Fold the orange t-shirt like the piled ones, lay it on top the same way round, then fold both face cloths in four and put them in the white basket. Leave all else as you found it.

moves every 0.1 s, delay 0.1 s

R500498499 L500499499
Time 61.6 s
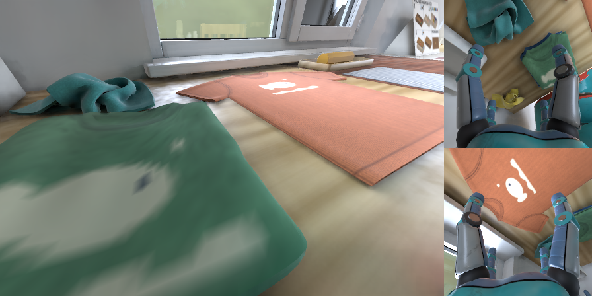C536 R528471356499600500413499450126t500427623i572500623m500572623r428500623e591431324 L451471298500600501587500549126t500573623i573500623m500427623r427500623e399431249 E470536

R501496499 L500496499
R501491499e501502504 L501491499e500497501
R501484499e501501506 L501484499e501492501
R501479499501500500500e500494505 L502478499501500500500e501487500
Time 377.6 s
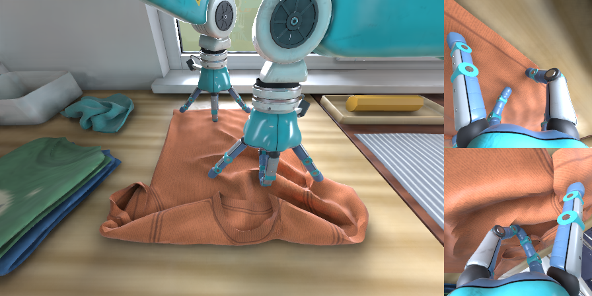C544 R519559293503597476492476403000t500496623i588500615m500504623r410500614e588501290 L496560349501600503501497600038t500525623i593500612m500474623r409500613e450481298 E500544

Rt500529474i497500502m500462458r504500503
Ri498500501
Rt500527475
Rt500527475i498500501
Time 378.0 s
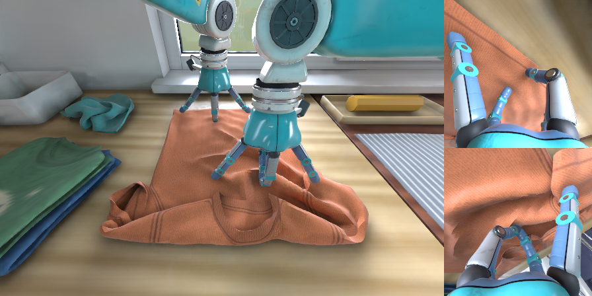C544 R519559293503597476492476403000t500497622i585500618m500504623r415500617e588501290 L496560349501600503501497600038t500525623i593500612m500474623r409500613e450481298 E500544

Ri496500502
hold
Ri496500502 Lm500496501
Ri496500502
Ri496500502
Ri496500502
Lm500497502
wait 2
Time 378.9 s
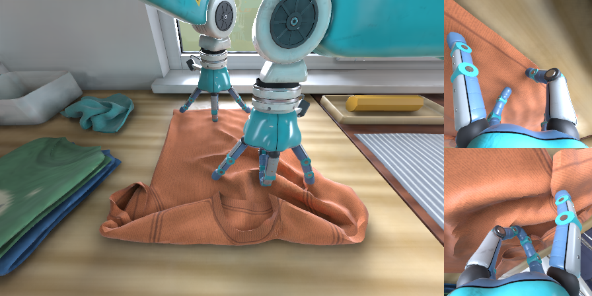C544 R519559293503597476492477403000t500498621i576500622m500504623r415500618e588501290 L496560349501600503501497600038t500525623i593500612m500474623r409500613e450481298 E500544

R500500497499501500500i499500500
R500501494
R500501492499500500500 L500502499
R500502490498500500500
R500501487498500499500 L500501499
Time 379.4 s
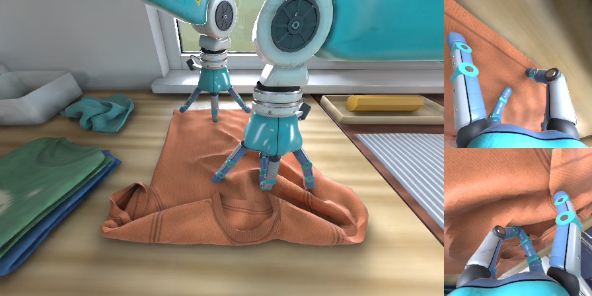C544 R519560291503597475491475403000t500498621i575500622m500504623r415500618e588502290 L496560349501600503501497600038t500525623i593500612m500474623r409500613e450481298 E500544

R500500485498500499500
R500499485498500500500
R500498485
R501498485499500500500
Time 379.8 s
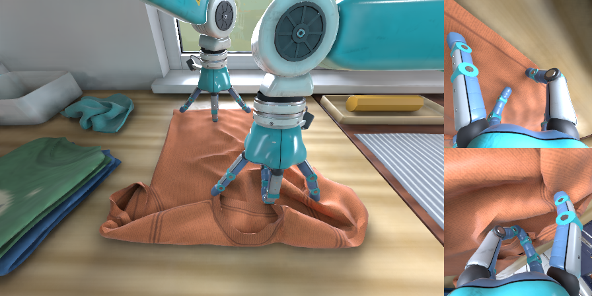C544 R519560285503596472491472404000t500498621i575500622m500504623r415500618e588504289 L496560349501600503501497600038t500525623i593500612m500474623r409500613e450481298 E500544

R501499484498500500500
R500499484498500500500
R500499484498500500500
R500499485498500500500
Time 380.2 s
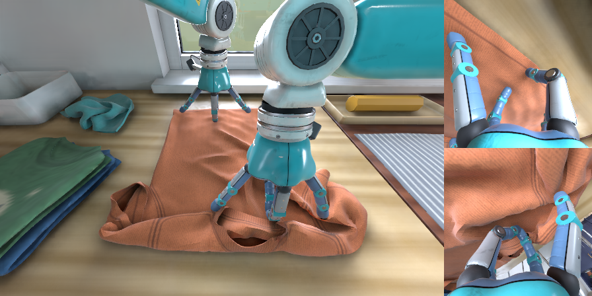C544 R519560278503595470491470405000t500498621i575500622m500504623r415500618e589506288 L496560349501600503501497600038t500525623i593500612m500474623r409500613e450481298 E500544

R500499485498500500500
R499498484498500500500
R499499484497500500500
R500499485497500500500
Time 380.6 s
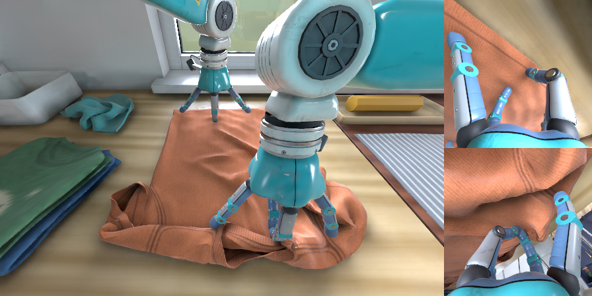C544 R518560272503594467491468406000t500498621i575500622m500504623r415500618e589507287 L496560349501600503501497600038t500525623i593500612m500474623r409500613e450481298 E500544

R500499485497500500500
R499499486
R499499488498500500500
R499499491
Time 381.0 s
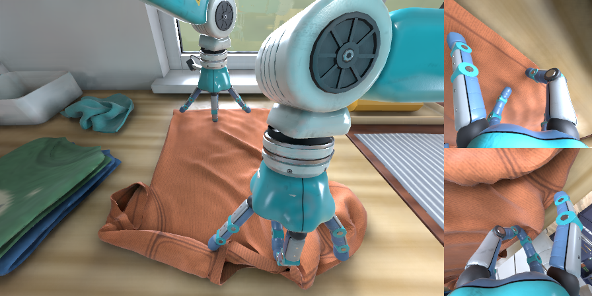C544 R518560265503593464491464407000t500498621i575500622m500504623r415500618e589509285 L496560349501600503501497600038t500525623i593500612m500474623r409500613e450481298 E500544

R500499493
hold
R500499499 Lm500496501
hold
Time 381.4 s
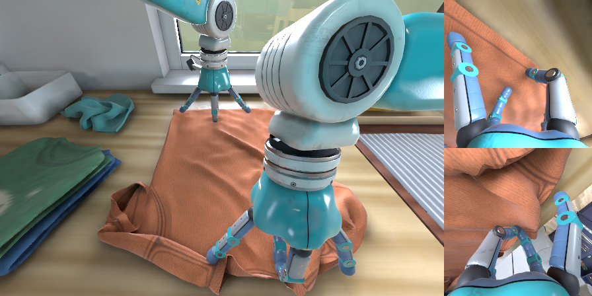C544 R518560263503593462491463408000t500498621i575500622m500504623r415500618e589510285 L496560349501600503501497600038t500525623i593500612m500474623r409500613e450481298 E500544

hold
hold
R499499498499500500500
R498499496 Lm500497501
R497499494499500500500 L500502499
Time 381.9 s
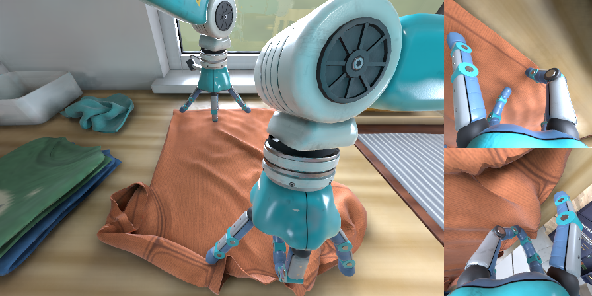C544 R518560262503592462491462408000t500498621i575500622m500504623r415500618e589510285 L496560349501600503501497600038t500525623i593500612m500474623r409500613e450481298 E500544

R497499493498500500500
R496499491 L500501499
R496499490498500500500 Lm500497502
R495499489498500500500
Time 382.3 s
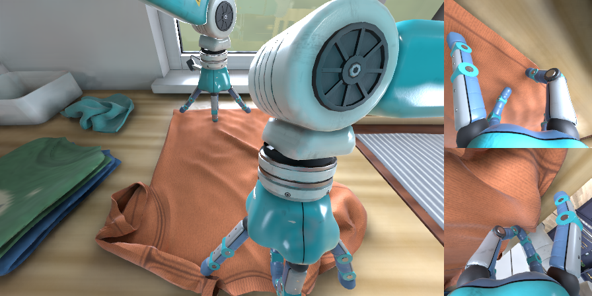C544 R516560259503591460491460409000t500498621i575500622m500504623r415500618e587512284 L496560349501600503501497600038t500525623i593500612m500474623r409500613e450481298 E500544

R495499490498500500500
R496499491498500500500
R496499492498500500500
R497499494
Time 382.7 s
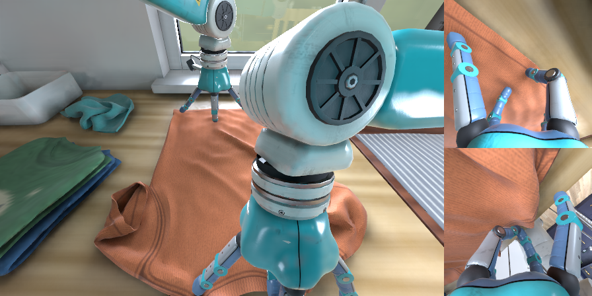C544 R514560255503590457491457410000t500498621i575500622m500504623r415500618e585513284 L496560349501600503501497600038t500525623i593500612m500474623r409500613e450481298 E500544

R498499496499500500500
R499498497
hold
R500499500
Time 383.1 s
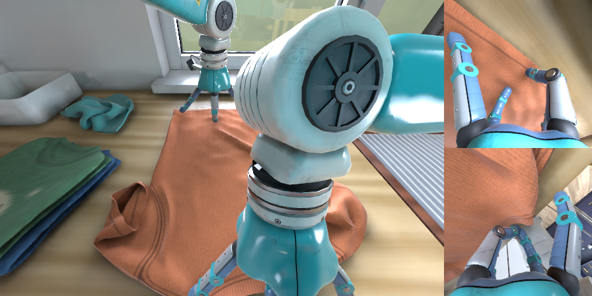C544 R513560253503590456491456411000t500498621i575500622m500504623r415500618e584514283 L496560349501600503501497600038t500525623i593500612m500474623r409500613e450481298 E500544

hold
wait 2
R502492500501501500500t500524479i502500499m500464463r499500499 L500497499
R503485501503501501500t500513489i510500495m500477481r496500497 L500492499
R505479502504502501500t500498499i514500492m500498497r493500495 L500486499
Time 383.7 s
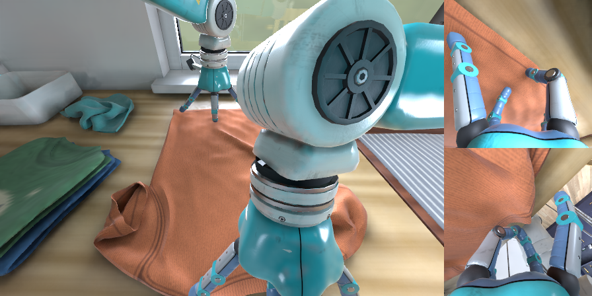C544 R514558254502590457490457410000t500497622i576500621m500504623r415500618e584514284 L496559349501600503501497600040t500525623i593500612m500473624r409500613e449480298 E500544

R508476503505503501500t500494502i515500490m500506501r492500494 L500481499501500501500m500501499
R512475506506505500500t500491501i513500491m500510501 L498479499500503501500m500502499
R516476508507508499500t500494501m500507501e517488502 L496479499499506500500m500502499
R520478510507511498500t500493500m500508500r497500497 L493479498499509500500
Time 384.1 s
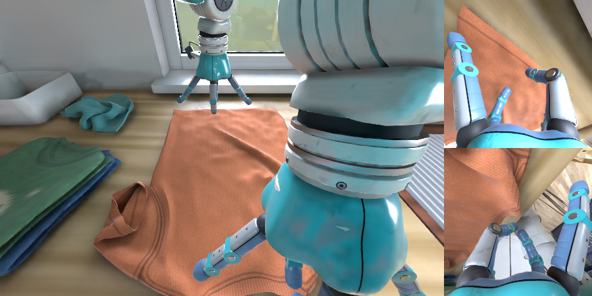C544 R518549256499593464485465408007t500490623i594500611m500510623r410500614e588508286 L496552349500600503504497600039t500525623i593500612m500473624r409500613e447475300 E500544

R523480512507512497500t500496500i501500499m500504500r497500497 L489479497499510500500
R525483514507512496500t500495500m500506500r496500497 L485481496499510500500
R525484516507512496500t500496500r497500497 L482482497499510500500
R526486516507512496500t500495500i502500498m500505500 L482484496499511500500
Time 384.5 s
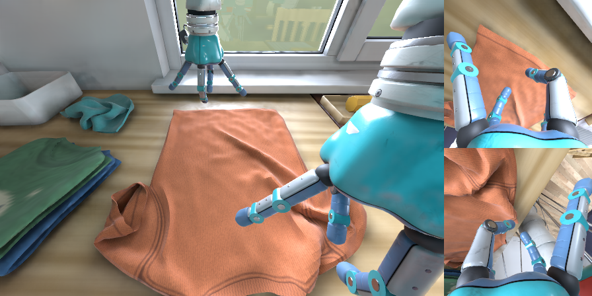C544 R528541262498597475467476409019t500484623i595500610m500516623r409500613e598502286 L491544348500600502519498598039t500525623i593500612m500474623r409500613e440469302 E500544

R526488516507512497500t500496500m500505500r497500497 L482485496499511500500
R523491516506512497500t500497500 L483487496499510500500
R521493515506513497500t500497500m500503500r496500497 L484489496499510501500
R519494515505513498500 L485491496499511501500
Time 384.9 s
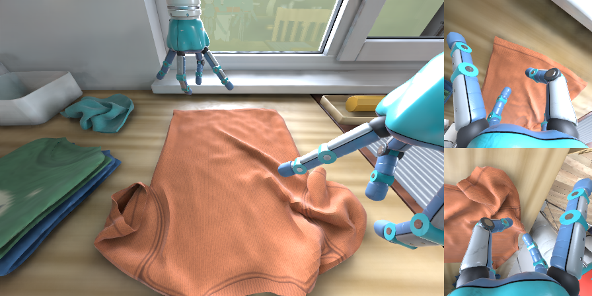C544 R539537270499599485449486415028t500479623i595500610m500521623r410500614e610495283 L483539347500600501534499594039t500525623i593500612m500474623r409500613e430464302 E500544

R519495514503514498500m500502500 L485491496499511500500
R518495514502514498500r497500497 L485491496500510500500
R517495514503514499500t500499500r497500497 L486491496500510500500
R517496514503514499500r497500497 L486491496500511500500
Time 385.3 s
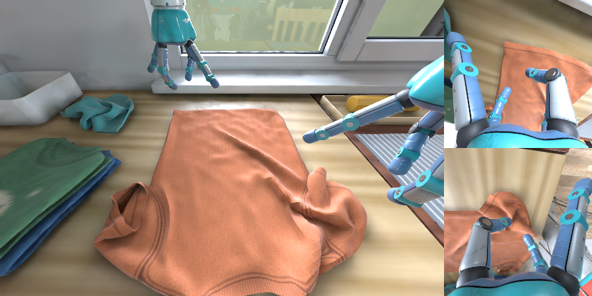C544 R547535276499599490432492427032t500477623i595500610m500523623r407500611e619490278 L476535345500600501549500587039t500525623i593500612m500474623r409500613e424461302 E500544

R517496514503514499500t500499500m500501500 L486492496500511500500
R516496514503514499500 L486493496500511500500
R515497514503514499500t500499500m500502500 L486493495500511500500
R514497514503514499500 L486494495500510500500
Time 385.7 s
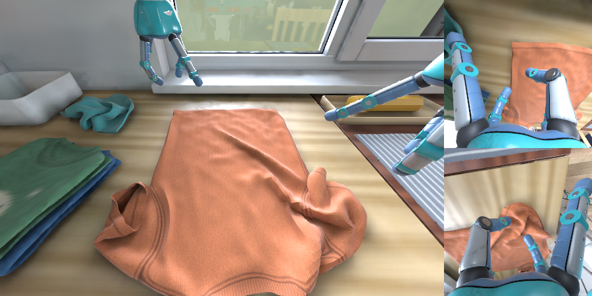C544 R554533283498600495418496443034t500476623i595500610m500524623r407500611e626486273 L470533344500600501563500578039t500525623i593500612m500474623r409500613e417458301 E500544

R513497514503514499500t500499500 L486495496500510500500
R512498512502513499500 L487497496499509500500
R510498510502511499500 L489497496499508500500
R507498508502508499500 L492498497500506500500
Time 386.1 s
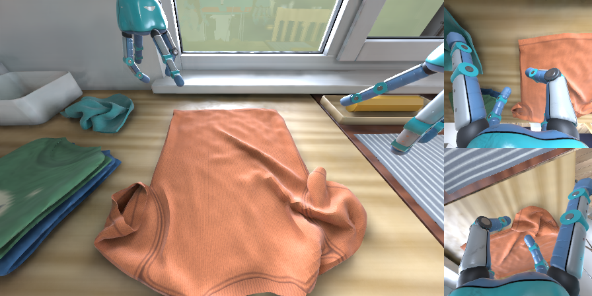C544 R560533289499600498408499460036t500475623i595500609m500525623r407500611e630483269 L465531342500600500573500568039t500525623i593500612m500474623r409500613e411457299 E500544

R505499506501506499500 L494498497500505500500
hold
L499499499
R500498499501500500500
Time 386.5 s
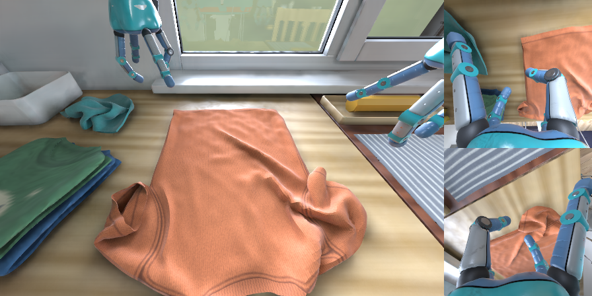C544 R562533291500600500406500467036t500475623i595500609m500525623r407500611e631483268 L462531342500600500577500564039t500525623i593500612m500474623r409500613e408456299 E500544

hold
hold
R500499499 E500501
E500515
E500536
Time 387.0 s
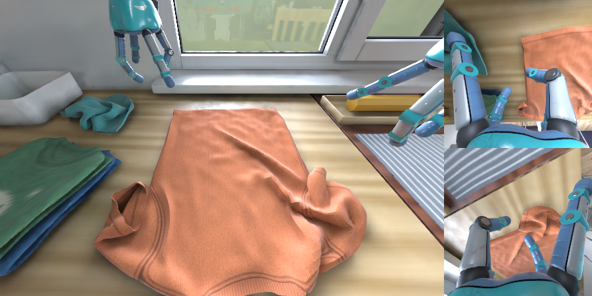C544 R562533291500600500406500467036t500475623i595500609m500525623r407500611e631483268 L462531342500600500577500564039t500525623i593500612m500474623r409500613e408456299 E500544

E500550
E500544
hold
hold
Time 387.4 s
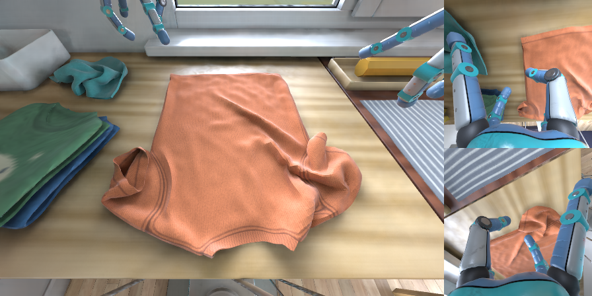C555 R562529293500600500406500467036t500475623i595500609m500525623r407500611e631479270 L462528344500600500577500564039t500525623i593500612m500474623r409500613e408453301 E500555

hold
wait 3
R499499499
R494499498500501500500 L500499500500502500500
R487499496500502500500 L501500500500503500500
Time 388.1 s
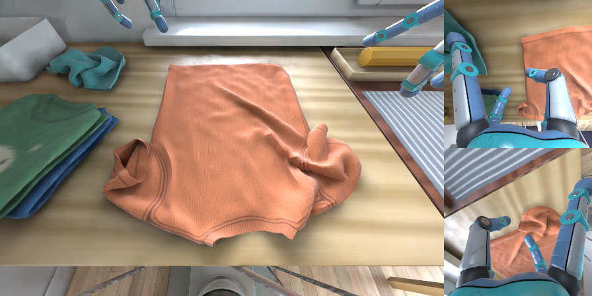C556 R562529294500600500406500467036t500475623i595500609m500525623r407500611e631479271 L462527344500600500577500564039t500525623i593500612m500474623r409500613e408453301 E500556

R480499493500503501500 L501502501500505500500
R474499492500504501500 L501503502500506500500
R468500491500504501500 L502504502500507500500
R463501490500505501500 L502504502500509500500t500499500m500502499r495500496
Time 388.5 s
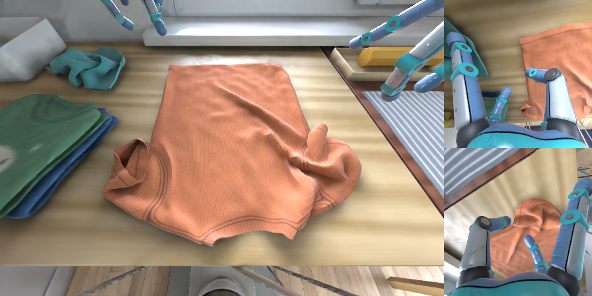C556 R554529291499600500404499471036t500475623i595500609m500525623r407500611e625483276 L463528345500600500581500558039t500525623i593500612m500474623r409500613e409454301 E500556

R462501490500506501500 L502504502500510499500m500501500r496500497
R462500490499505501500e463509523 L502504501500509499500
R461501490499505501500e463502523 L502505502500509500500r498500498
R461501491500506501500e461503520 L503505502501509500500m500502500
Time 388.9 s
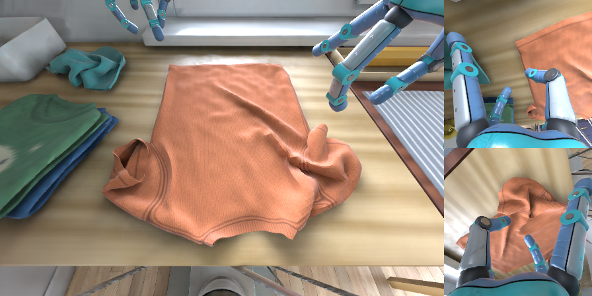C556 R537530288498600500402498478036t500475623i595500609m500525623r407500611e610488287 L464531346500600500588500547037t500525623i593500612m500475623r405500610e410456302 E500556

R462501492500506501500e461507516 L503505502501509500500m500501500
R461502493500505501500 L503505502500509500500r499500499
R461502494500504502500 L502504502500508500500
R461501494500504503500 L502504502500507499500
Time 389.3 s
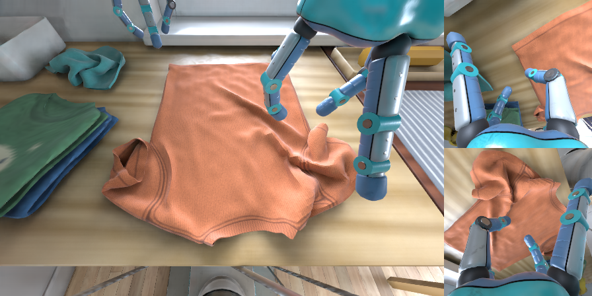C556 R520531285497600500401497487036t500475623i595500609m500525623r407500611e592490295 L465533347500600500594500534036t500525623i593500612m500476623r404500609e412458303 E500556

R461502493500504503500 L502504501500507499500
R460502494500503503500 L502504501500507499500
R460502495500503503500 L503505502501507499500
R460503495500504503500 L503505502501506499500
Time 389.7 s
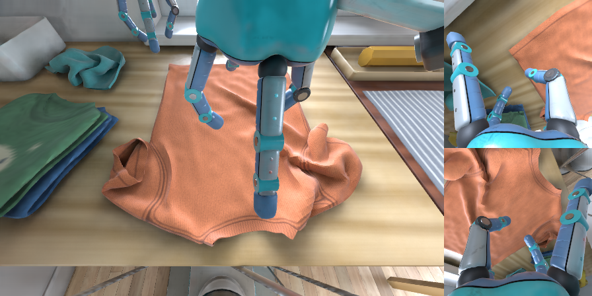C556 R503532282493600500401493492036t500475623i595500609m500525623r407500611e576493297 L466536348501600500597499524036t500525623i593500612m500476623r404500609e413460303 E500556

R461504495500504503500 L502505502500506499500
R461504495500503503500 L502505502500507499500
R461504496500503503500 L502506501500507499500
R462505497500503503500 L502506501500506499500m500501500
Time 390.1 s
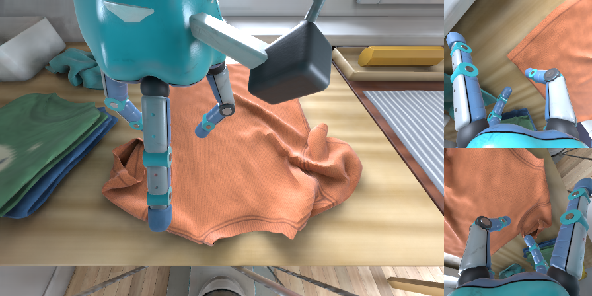C556 R485535281489599500401489498036t500475623i595500609m500525623r407500611e561494296 L467539350503600500599497514036t500525623i593500612m500476623r404500609e415463303 E500556

R464509497500502503500 L502507502500506499500
R465512497 L502508502501506499500
R469513497500501502500 L502508501501505499500
R473512497 L501508500500505499500
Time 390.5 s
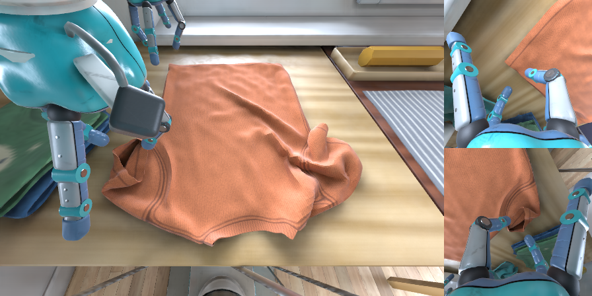C556 R469539280486599500401486501036t500475623i595500609m500525623r407500611e547495293 L468542351504600500600496505035t500525623i593500612m500476623r404500609e416466303 E500556

R480511498 L501506501500504499500
R486508499 L501504501
R493504499 L501501500500501500500
hold
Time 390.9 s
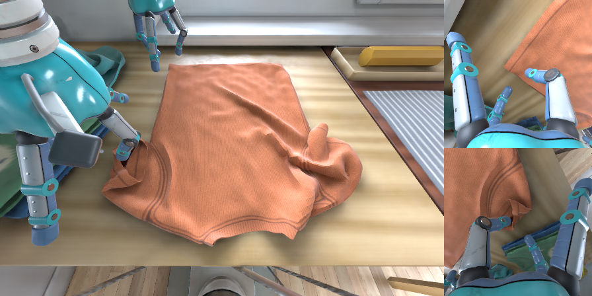C556 R460544279485599500401485501036t500475623i595500609m500525623r407500611e540497289 L468546351506600500600494500035t500525623i593500612m500476623r404500609e417468303 E500556

hold
R500498499500500501500
hold
R500499499 L500499499
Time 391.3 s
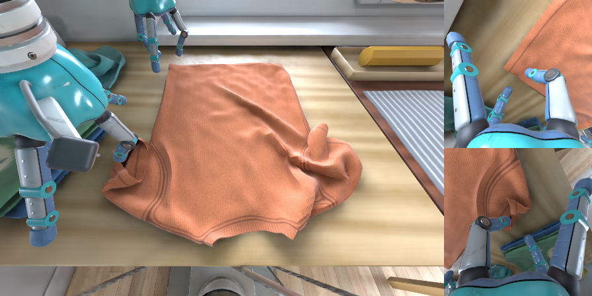C556 R460544279484599500401484501036t500475623i595500609m500525623r407500611e539497289 L468546351505600499600495499035t500525623i593500612m500476623r404500609e417469303 E500556

R500502499 L500501499
R500504499 L499503499
R500507499 L500506499501500500500
R500510499501500499500 L500508499
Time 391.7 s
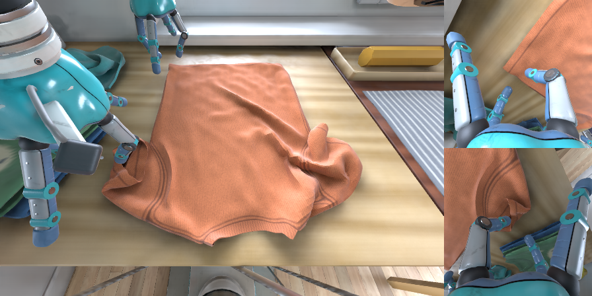C556 R459546279484599500401484501036t500475623i595500609m500525623r407500611e540497289 L468547351506600499600494499035t500525623i593500612m500476623r404500609e417469303 E500556

R500512499 L500510498
R500513500 L500511499
R501513500 L500510499
R501511499500499499500 L500509499
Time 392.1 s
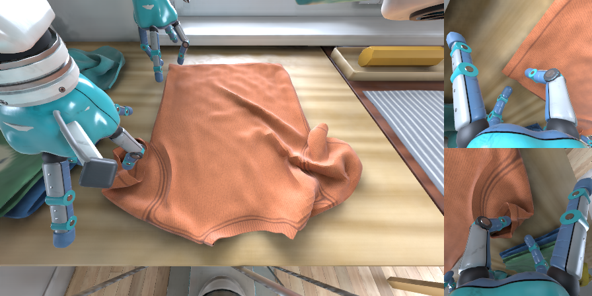C556 R460551280485599501401485501036t500475623i595500609m500525623r407500611e539499288 L468552351506600500600494499035t500525623i593500612m500476623r404500609e418472303 E500556

R500508499 L500506499
R500505499 L500504499
R500502499
hold
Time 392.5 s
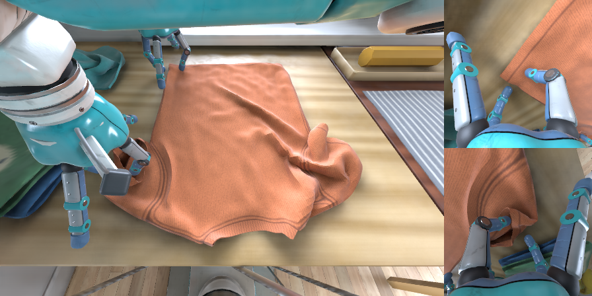C556 R460555279486599500401486500036t500475623i595500609m500525623r407500611e539501287 L468555351505600500600495499035t500525623i593500612m500476623r404500609e419474303 E500556

hold
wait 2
R500499500 L500499499
R500500500 L500500499
R500501499 L500501499
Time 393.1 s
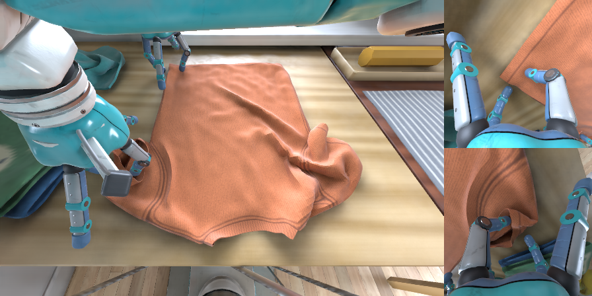C556 R460556279486599500401486500036t500475623i595500609m500525623r407500611e539501287 L468555351506600500600494499035t500525623i593500612m500476623r404500609e419474303 E500556

R500501499 L500501499
R500501499 L500501499
L500501499m500499500
Rt500499501 Lm500499500
R499500499 L501501500
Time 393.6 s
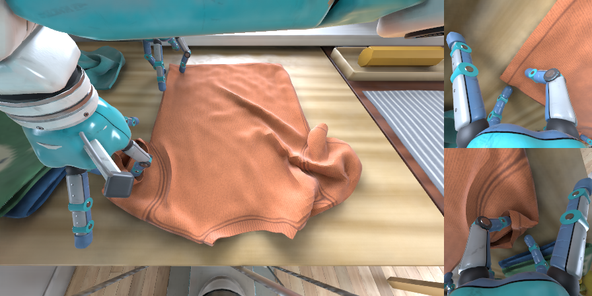C556 R460556279486599500401486500036t500476622i595500609m500525623r407500611e539501286 L468556351505600500600495499035t500524623i593500612m500477623r404500609e419475303 E500556

Rt500498501
L500501499m500499501
R500501500
Rt500498501 Lt500499500
hold
Rt500501500i501500499m500497499r497500498 Lt500498500m500502500
R501500500t500507497i499500501m500489496r499500499 L501501499t500491496i502500498m500514495r503500503
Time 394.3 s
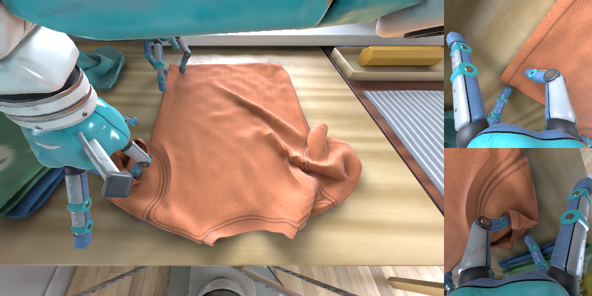C556 R460556279486599500401486500036t500475623i595500609m500525623r407500611e539501286 L468556351505600500600495499034t500524623i593500612m500476623r404500609e419475303 E500556

Rt500501500i501500499m500499500r498500498 L502501499t500483492i499500501m500525488r505500504
R502500499t500509497i499500500m500487495r501500500 Lt500475485i497500502m500534476r505500504
Rt500519490i498500502m500474485r504500503 L501498500t500477484i496500503m500530475r505500504
R501500499t500527481i496500503m500464471r505500504 L501499500t500484490i496500503m500520485r505500504
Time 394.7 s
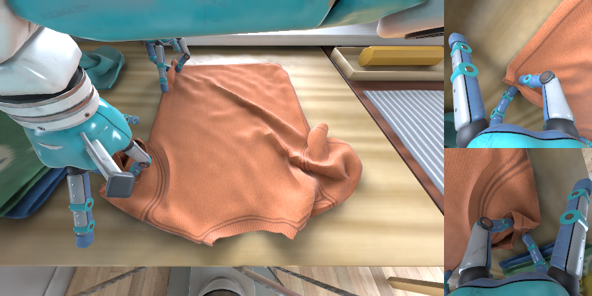C556 R460557279486599500401486500025t500480621i594500610m500519621r405500610e539502286 L469557351505600500600495499000t500509617i591500613m500496614r408500612e420475303 E500556

R501500500t500521486i495500504m500472478r505500504 L502500499t500483489i494500504m500522484r505500504
R502500500t500516490i495500504m500480485r505500504 L502501499m500522483r506500504
R501500499i494500504m500479484r506500504 L502501499t500480486m500524480r505500503
R501501499t500518487i496500502m500477481r506500504 L502501499t500481488i496500502m500522483
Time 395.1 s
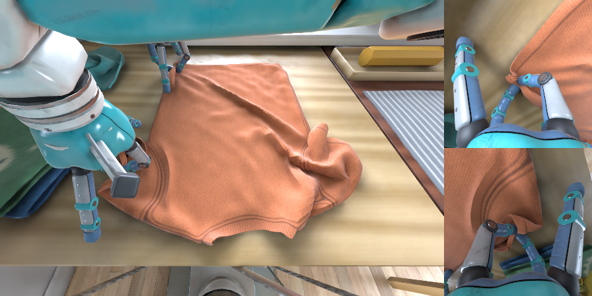C556 R461557280486599500401486500000t500492617i589500615m500504614r411500614e540502287 L470557351506600500600494499000t500509618i585500617m500496615r413500616e420476303 E500556

R501501499t500520486i498500501m500475480r506500504 Li496500502m500522484r504500502
R502501499t500520487i496500502m500476482r506500503 L502501499t500483490i496500502m500521487r505500503
Rt500522485i494500503m500475479r506500503 Lt500480486i496500502m500525481
R501501500t500521486m500475481 L502502499i496500502m500525481r504500502
